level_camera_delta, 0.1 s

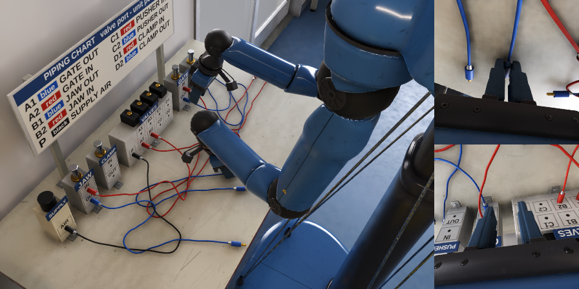R -24 887 967, -25 96 13, -46 0 -89, 34. L 77 1012 771, 34 94 3, -8 0 100, 12. Base. Camera 1030, 3 76 65, 100 -4 0

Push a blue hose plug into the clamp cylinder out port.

L500494500500500500495 B500500500
